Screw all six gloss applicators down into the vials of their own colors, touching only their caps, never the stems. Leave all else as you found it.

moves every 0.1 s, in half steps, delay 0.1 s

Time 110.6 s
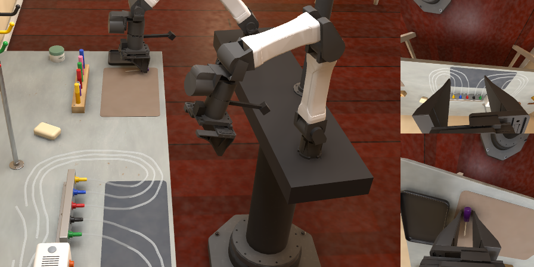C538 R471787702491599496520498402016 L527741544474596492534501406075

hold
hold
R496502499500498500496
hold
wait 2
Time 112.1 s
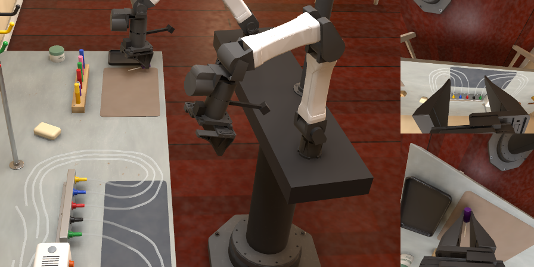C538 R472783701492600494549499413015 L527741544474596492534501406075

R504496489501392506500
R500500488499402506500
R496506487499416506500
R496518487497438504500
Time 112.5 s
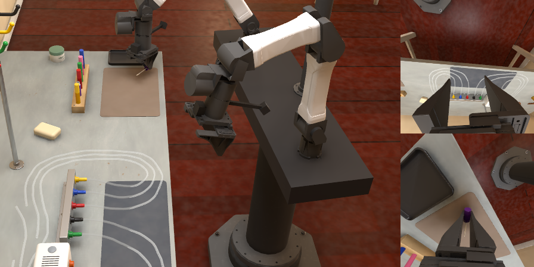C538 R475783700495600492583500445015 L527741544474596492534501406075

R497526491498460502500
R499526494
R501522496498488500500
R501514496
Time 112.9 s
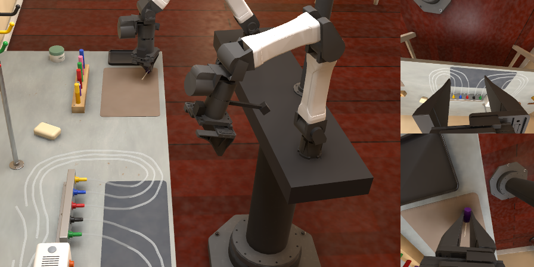C538 R475786699497600491594500466015 L527741544474596492534501406075

hold
hold
hold
R500504498500498500518
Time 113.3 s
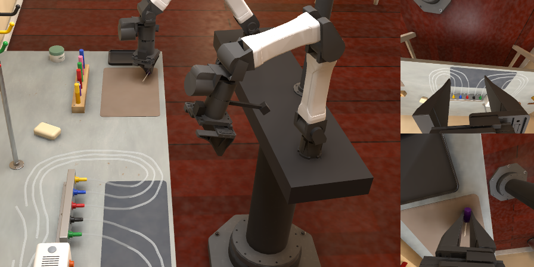C538 R475787699497599490595500468015 L527741544474596492534501406075

R502502498500498498500
R506486501501500496500
R508466501499504496500
R512456500497518495500
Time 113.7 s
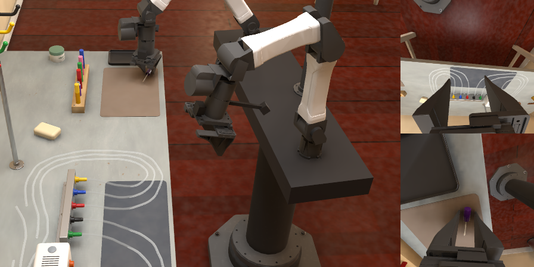C538 R475786698497599490595500468033 L527741544474596492534501406075

R516454499493536495500
R523466494489568492500
R530480491484598489500
R535488486480624484500
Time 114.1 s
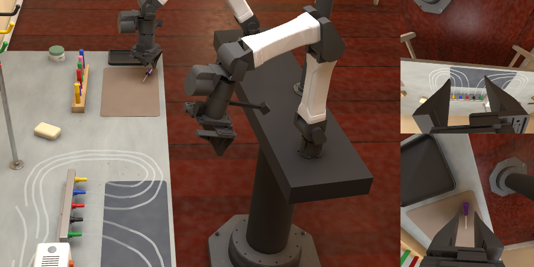C538 R476781699496599489589498454033 L527741544474596492534501406075

R538492480479642480500
R531492475478650478500
R522490469478654476500
R510490465476654473500
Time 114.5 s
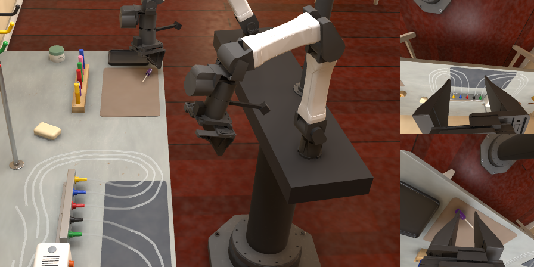C538 R482780699496598483546487412033 L527741544474596492534501406075

R500490464475654471500
R490488464475654469500
R482488466473654469500
R471486470473654467500
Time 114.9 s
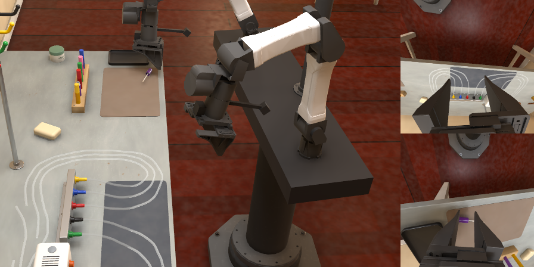C538 R484779696495597477478476405033 L527741544474596492534501406075

R463486477474654465500
R456486484472654463500
R450486493471652460500
R449488503471646460500
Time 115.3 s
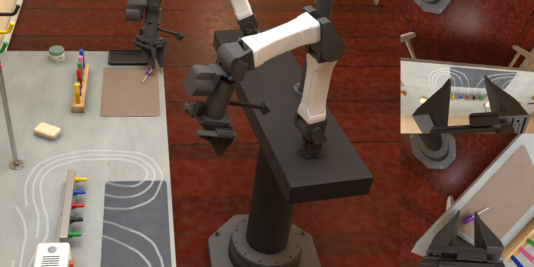C538 R481779695493595471420477445033 L527741544474596492534501406075

R447490511471640460500
R452490516474624463500
R460492517477606469500
R469492515482578476500
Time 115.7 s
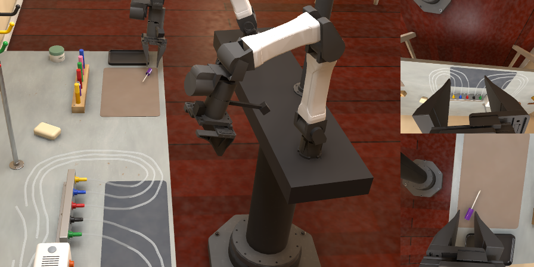C538 R476778697490593465400491505033 L527741544474596492534501406075

R478494510486552485500
R483494505491532492500
hold
hold
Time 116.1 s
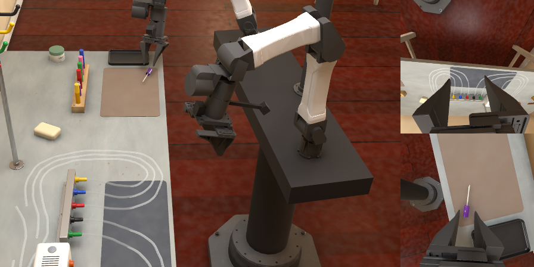C538 R473778699489592463405500531033 L527741544474596492534501406075

hold
R492504499498502502500
R490516498497500504500
R490532498
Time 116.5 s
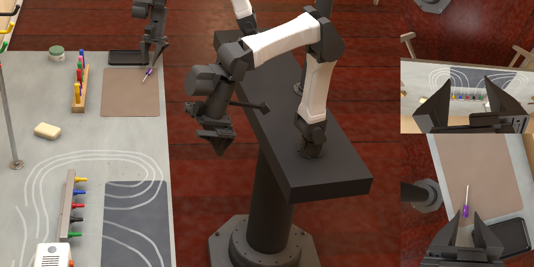C538 R473778699488592463406501533033 L527741544474596492534501406075

R494542499498500502500
R498540498
R498530498498500500500
R498518498
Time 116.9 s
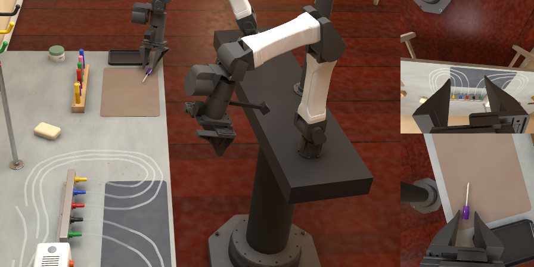C538 R473784699489592463406502533033 L527741544474596492534501406075

hold
hold
hold
R498502498498500502479
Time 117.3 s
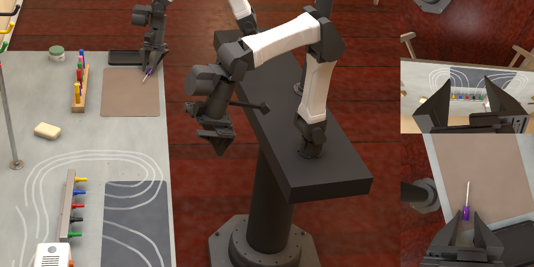C538 R473786699489592463406502533033 L527741544474596492534501406075

hold
hold
hold
hold
R498500498498500500496
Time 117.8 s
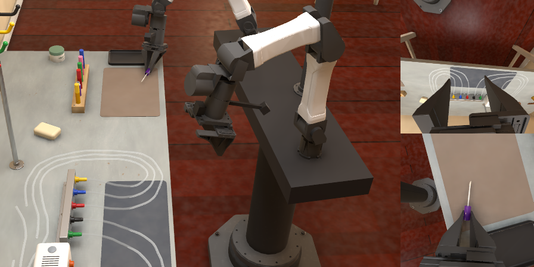C538 R473786699489592463406502533015 L527741544474596492534501406075

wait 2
R505478497498500498500
R507460495500498498500
R503446496506488503500
R491446496514476513500
R471452491525460529500
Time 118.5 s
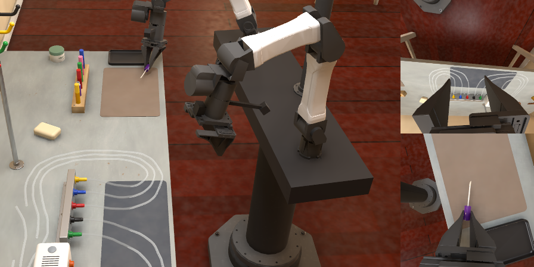C538 R472780699488592463405500531014 L527741544474596492534501406075

R452454485535444545500
R437458479541432554500
R425460476546426559500
R416460471550422562500
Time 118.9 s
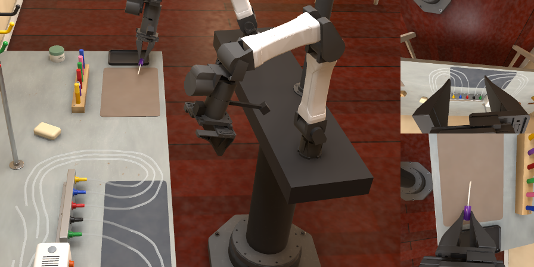C538 R465773695478593471402479507014 L527741544474596492534501406075

R411458466553422564500
R407454461555424565500
R406450459557426565500
R407448455561428566500
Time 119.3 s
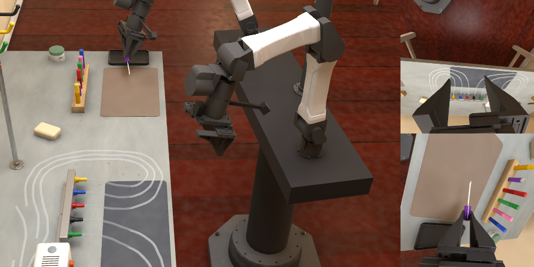C538 R453766688460589480417455466014 L527741544474596492534501406075

R407446453563432566500
R408446447565434567500
R405446442567438569500
R401444438569442571500
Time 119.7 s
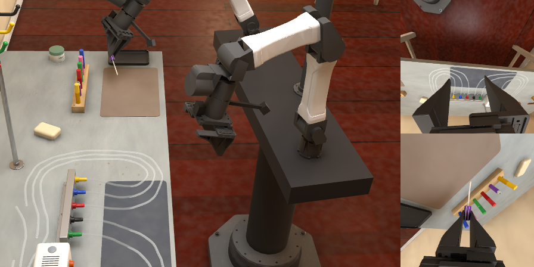C538 R441758678439578486450448431014 L527741544474596492534501406075

R400442433570448574500
R403436428572452576500
R408430423572458576500
R421434417568464573500
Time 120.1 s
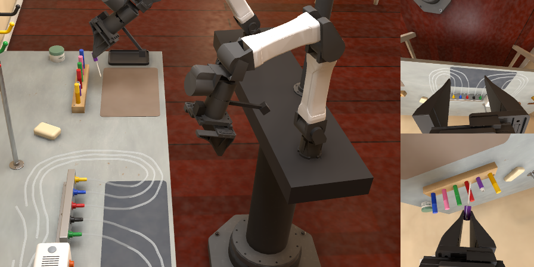C538 R430752666421560488486463408014 L527741544474596492534501406075

R436444417561472566500
R451464434546480551500
R461484456532488536500
R471496479518494522500
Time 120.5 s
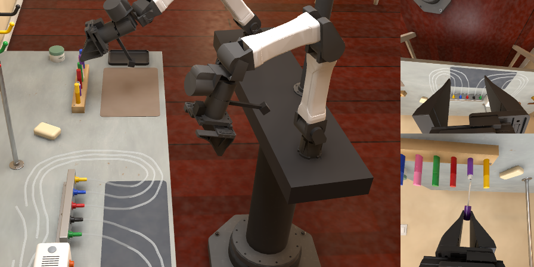C538 R422747653409540487509488401014 L527741544474596492534501406075

R479504492508496512500
hold
R490500498
hold
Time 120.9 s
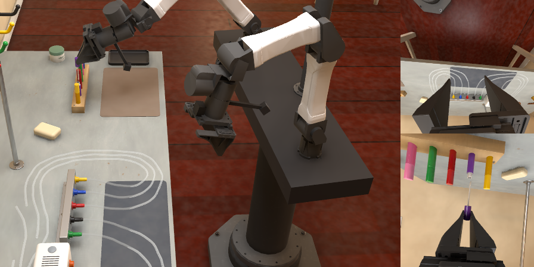C538 R420748651408536487511493401014 L527741544474596492534501406075

hold
R498504502500504500500
R501508506500506498500
R497506506498508500500
R493506507496508501500
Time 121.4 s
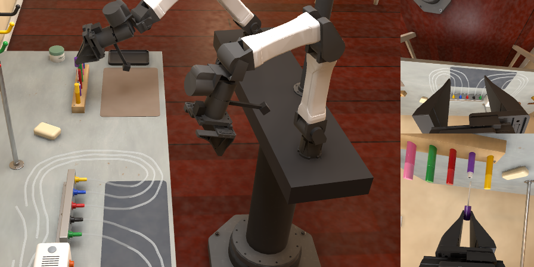C538 R420748651407536487511494401014 L527741544474596492534501406075

R493516505
R495522505
R497522504498504502500
R497518504
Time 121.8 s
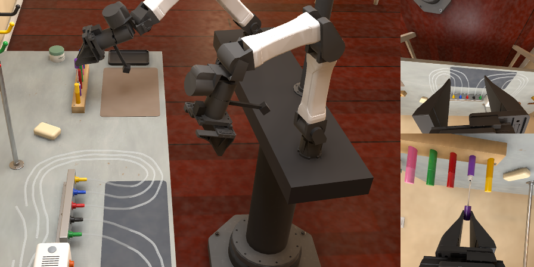C538 R419750652407536489509493401014 L527741544474596492534501406075

R496510501
hold
hold
hold
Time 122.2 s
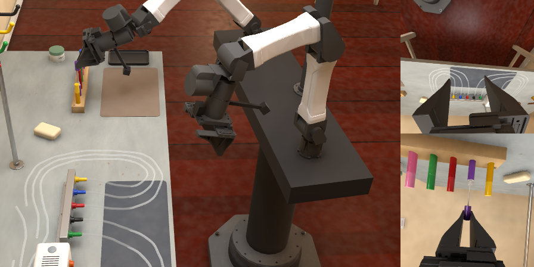C538 R419752652407536489509493401014 L527741544474596492534501406075

R498504502
R498510500497500504500
R498524500
R498536498499498504500
R497544495
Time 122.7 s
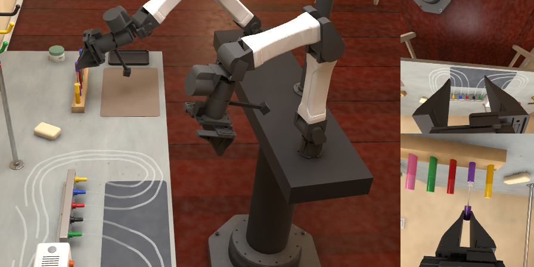C538 R420754652407536489509493401014 L527741544474596492534501406075

R497548495
R497548495500498502500
R499544496
R498534498502498500500
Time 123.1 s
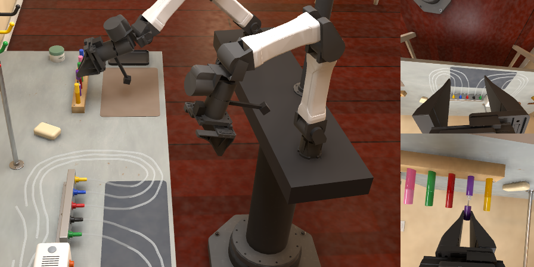C538 R420761652407536489509493401014 L527741544474596492534501406075

R500526498
hold
hold
R502512500502498498500
